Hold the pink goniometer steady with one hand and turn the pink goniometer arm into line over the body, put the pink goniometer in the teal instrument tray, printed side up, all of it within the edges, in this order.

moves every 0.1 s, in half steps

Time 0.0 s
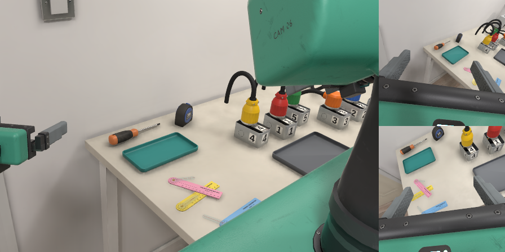C529 R574576443457565563588512547110e667600401 L441581397516524596599494485110e400622276

R500498498 L500498498500500500487
R486504499499496496500 L511500507495502503500
R465514500496490491488 L530504522488508507487
R446538503494484484500 L549512543478514513500
R433564504491478479484 L564522559469518517487
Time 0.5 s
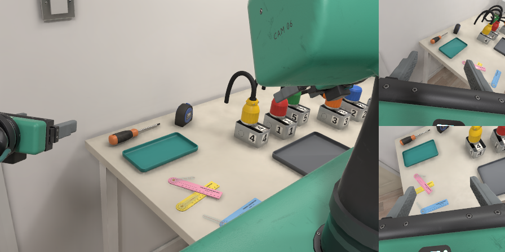C529 R565582444458571557584506554088e666594405 L449584404521537591598499478074e400618285

R433582504489474479500 L571530565467522519500
R438588501489472479488 L571534565467526517487
R443592498491470479500 L571538563467528517500
R445594499490470481488 L570542560468530515488
R449596500488470483500 L566546559470532511500
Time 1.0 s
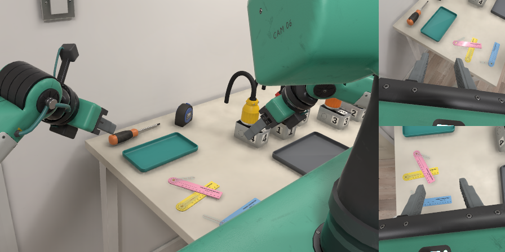C529 R548607445461584538567498574062e661581414 L468595422533566568588503453047e406606314

R451598498488468483488 L564548559471532509487
R453598497487466485500 L565550555471534507500
R455598497489466487500 L567552554472534505487
R462590497490472491500e442446543 L563550546477532502500
R467578498491478494500e441438539 L552542538481528502500
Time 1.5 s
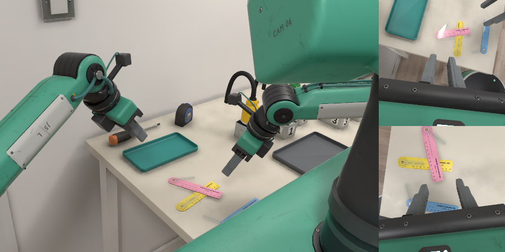C529 R536633445464592518544500590050e649568425 L485609437546581536570492429021e421600337

R476558498495486497500e449444531 L541532527485524501500
R482542498499494498500 L531524518490518500500
R490524498500498500500 L518514509494510499500
hold
R499498498
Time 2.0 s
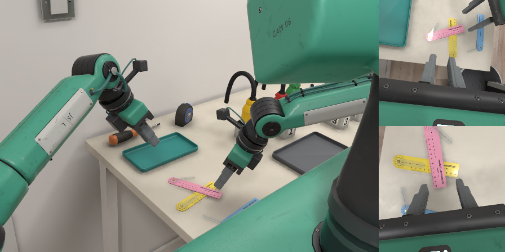C529 R533641446464592514540501592050e640560430 L491614441550583525561486422021e430599346

hold
hold
L500500498
hold
L501498496
R501496496
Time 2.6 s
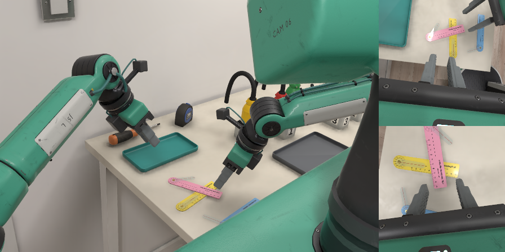C529 R533641446464592515540501592050e640560430 L491614441550583525561487422021e430599345

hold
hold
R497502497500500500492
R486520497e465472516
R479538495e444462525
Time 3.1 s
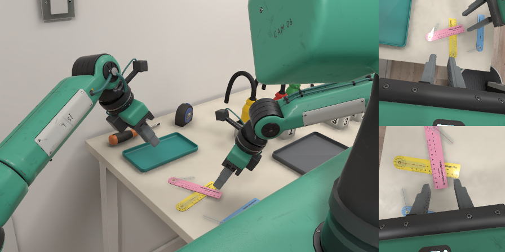C529 R532643445464592514540501592042e638558432 L491614441550583525561487422021e430599345

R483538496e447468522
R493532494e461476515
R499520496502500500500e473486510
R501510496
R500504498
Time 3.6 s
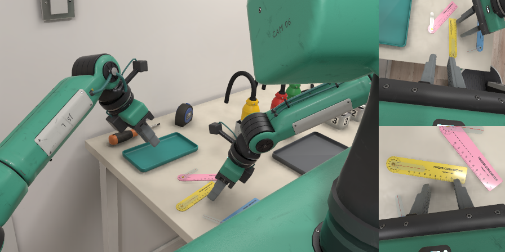C529 R529651445464592515540501592042e629552435 L491614441550583525561487422021e430599345

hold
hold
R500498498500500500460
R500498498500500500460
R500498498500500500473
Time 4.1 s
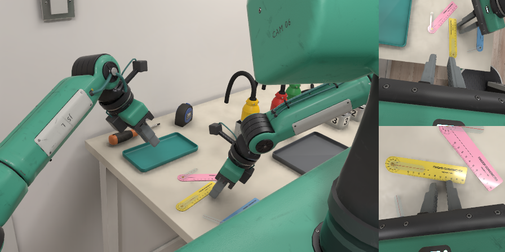C529 R529651445464592515540501592006e629553435 L491614441550583525561487422021e430599345

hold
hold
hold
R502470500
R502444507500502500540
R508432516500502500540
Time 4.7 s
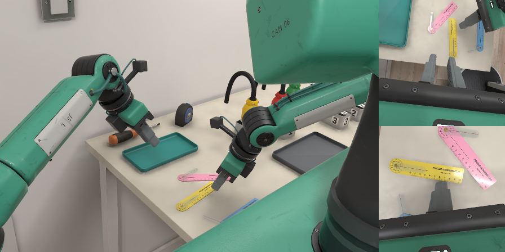C529 R530645446464592515540501592006e632551433 L491614441550583525561487422021e430599345

R511438521500500500540e531498481
R509460515
hold
hold
hold
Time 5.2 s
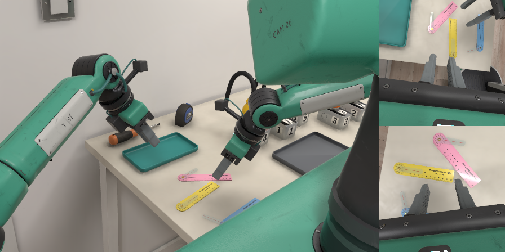C529 R531637449464592515540501592046e637551430 L491614441550583525561487422021e430599345

hold
hold
R500496500
R499494504503502503500
R495490511507502506500
R493484521508504510500e505500497
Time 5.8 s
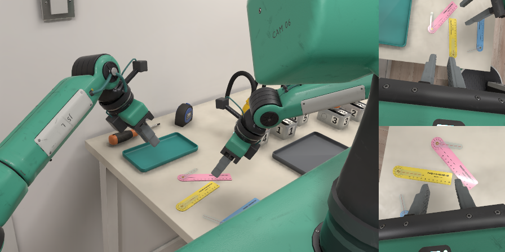C529 R531636451461591518541500591046e638551430 L491614441550583525561487422021e430599345

R490476533511508515500e505500495
R488470540514508518500e512500493
R487462546517508523500e515504491
R486454550520508528500e519506488
R485446552521508532500e520506486
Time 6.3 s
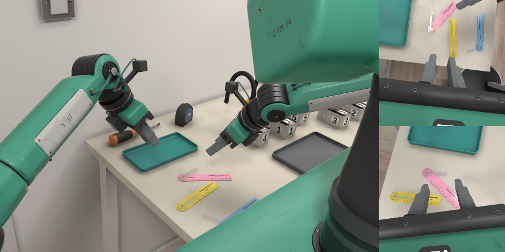C529 R527626464446577534549496587046e642552427 L491614441550583525561487422021e430599345

R485438552520506534500e524512485
R484430550521504538500e524514485
R486424542521500540500e527518484
R488422532521496540500e527524484
R490422522521490540500e527530484
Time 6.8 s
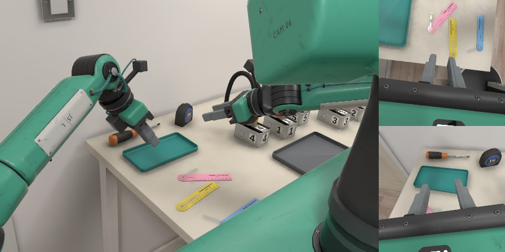C529 R523607476424545546550498586046e650557422 L491614441550583525561487422021e430599345

R492424508518484537500e524534485
R491428494516480535500e526540486
R495440480515474532500e519542488
R496454468512468526500
R498470456508466516500e515544491
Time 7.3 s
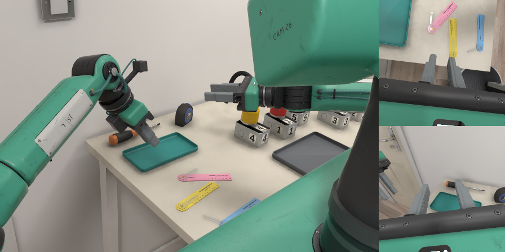C529 R521591473406515529530498596046e656566418 L491614441550583525561487422021e430599345

R500484449508464510500e510550494
R502504443505460503500e507552498
R504522441503460495500e504552501
R508540444501464486500e500552502 Le503496503
R511554447501466478500e495550505
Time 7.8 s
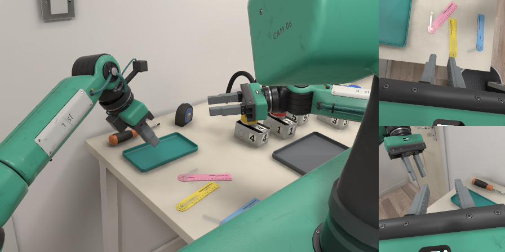C529 R522597459402519496495495600046e658579417 L491614441550583525561487422021e430599345

R513564454501470469500
R515572465501474463500
R517576473499480461500
R520578486502484459500
R524576496505490456500
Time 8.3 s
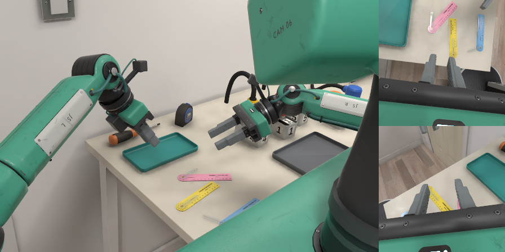C529 R526617453416550478474500597046e655590420 L491614441550583525561487422021e430599345

R524570504505496456500
R524562512507500456500
R524554518508504459500
R523546522508506461500
R523538524509508465500
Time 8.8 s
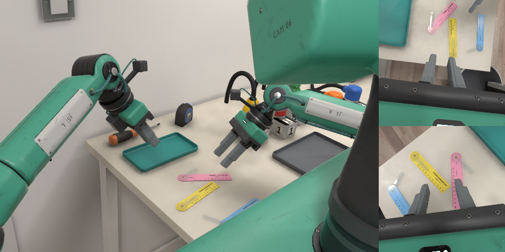C529 R532633458441579483477504597046e648597424 L491614441550583525561487422021e430599345

R520530526510510469500
R519522523509510473500
R516516518507508479500
R513510515508508483500
R509506513507506487500
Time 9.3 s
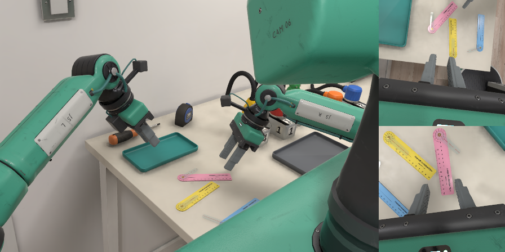C529 R537639464457590493486501599046e644599427 L491614441550583525561487422021e430599345

R504502507504504493500
R502500500501502496500
hold
hold
hold
R500502498
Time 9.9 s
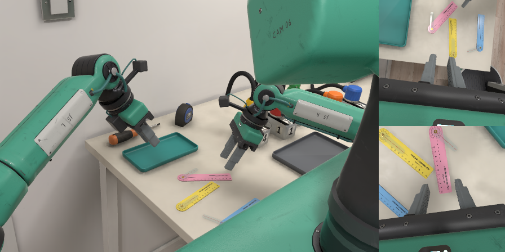C529 R537639465460591495487500599046e643600428 L491614441550583525561487422021e430599345

R499524498
R499546498
R498548500
R500534500502500500500
R500520498
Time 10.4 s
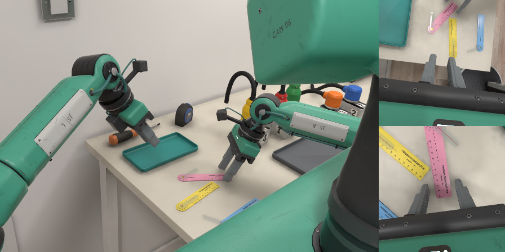C529 R537650465459591495487500599046e643603427 L491614441550583525561487422021e430599345

R501512496
hold
hold
hold
R499498498500498500460
R499498498500498500460
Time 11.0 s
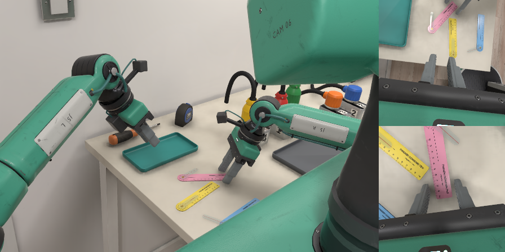C529 R537651465459591495487500599034e643603427 L491614441550583525561487422021e430599345

R499500498500500500466
hold
hold
hold
R501490496 L503500511498492500500
R499476496 L508506525496484499500
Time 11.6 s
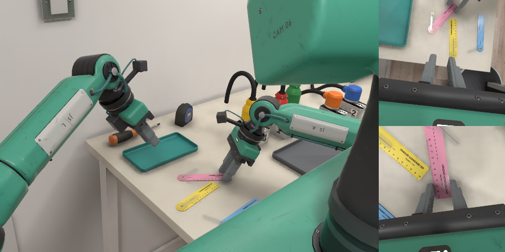C529 R537650465459591495487500599029e643603427 L491614442549583526563486424021e431599346

R497460497500496502500 L512518536493478496500
R490448491499494504500 L512530542493474496500
R474446479499490506500 L515540541493470496500
R461454468500488508500 L519542533493470494500
R454476462500490508500 L518538525493472494500
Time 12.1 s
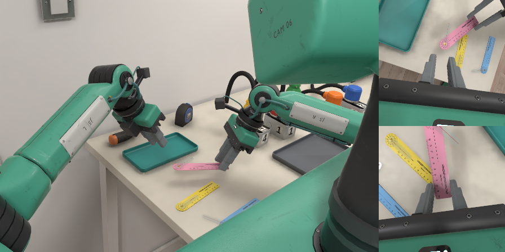C529 R532639461456590492480499598029e640603429 L495623453546583531579478442021e438600351

R456496462499492506500 L522532520495478495500
R464504471499492504500e477514511 L519522513499486498500
R475502477499494504500e482510508 L515516506500494500500
R487498486 L508506502500498500500
hold
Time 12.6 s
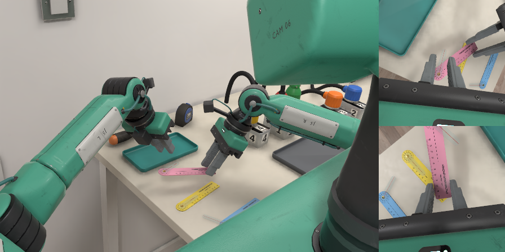C529 R524639454454588488474500597029e636606430 L499629457544583534584475452021e442603352

hold
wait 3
L499496496
hold
hold
hold
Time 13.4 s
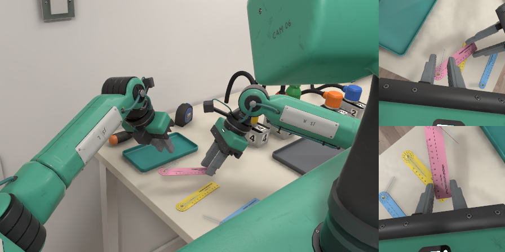C529 R524639455453588488474500597029e636606430 L499629456544583534584475452021e442603352

L509510504500502500500
L520522511500504500500
L526530513500506500500
L524530512
L517526508502504500500
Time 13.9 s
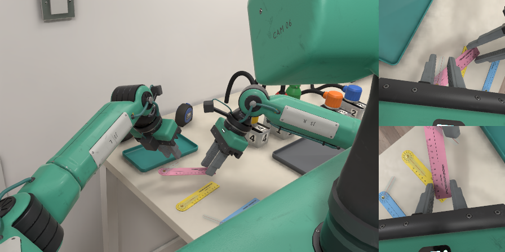C529 R524639455453588488474500597029e636606430 L504636460545583532582475449021e448604355

L510520502
L504516499
L505510497500502502500
L510504492502512507500
L515500487506524510500
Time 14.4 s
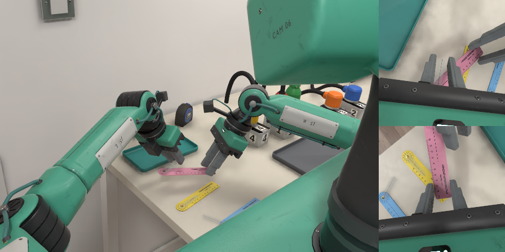C529 R524639455453588488474500597029e636606430 L507639460545584530579478443021e450605356

L516500483506530510500
L514500485506530508500
L510498486508530508500
L510498486510530511500
L510498486512528511500
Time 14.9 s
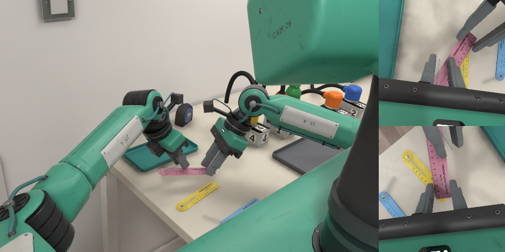C529 R524639455453588488474500597029e636606430 L510640456545586524561490422021e451604357

L508498485514526512500
L506498485516526510500e495508495
L506498485516526510500e497510495
L506498485509526506500
L506500485502526500500
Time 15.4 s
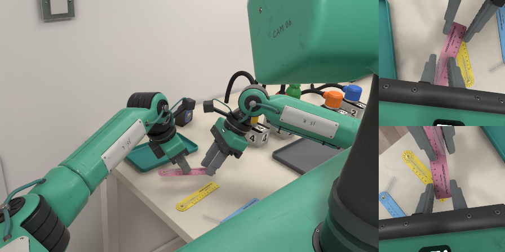C529 R524639454453588488474500597029e636606430 L512640453544587523541504409021e450605356

L504500484498524500500
L503500486498522500500
L503498486498520500500
L501498486498516500500
L500498490
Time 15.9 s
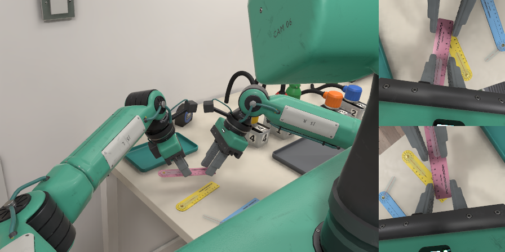C529 R524639455453588488474500597029e636606430 L512640450547587513524502403021e452604357

hold
hold
hold
L500492500500502500500
L498482500
L485470492500498500500
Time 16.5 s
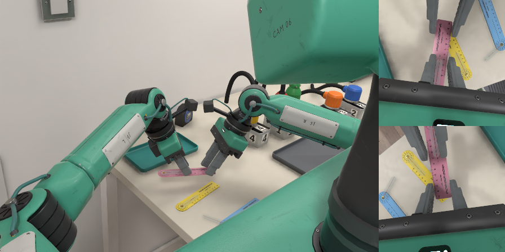C529 R524639455453588488474500597029e636606430 L512639450548587513523502403021e452603357

R498498500 L467460482500492500500
R491494512502496499500 L446452468500484502500
R483488529503492497500 L432448458498476501500
R473486551501488496500 L431458456498474501500
R467486568501484496500 L438470458498478501500
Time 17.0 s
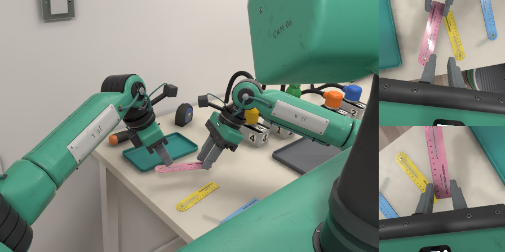C529 R520637461455588486469499595029e629608434 L498628443544588519538501408021e436601349

R461488581503480497500 L452484468498482501500
R457492590503478495500 L466490477498488500500
R454502594503478495500 L483496485498494500500
R455512592503478497500
R464522578503480497500
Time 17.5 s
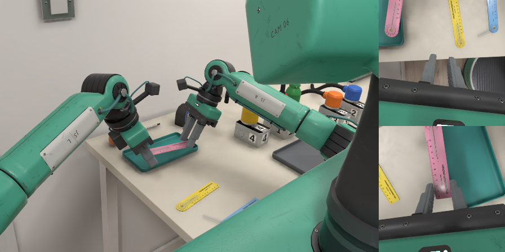C529 R509638486462590479451500587029e602610442 L490626438541588522547500412021e429601344

R473528561503484497500
R482530541
R488528524
R496518509
hold
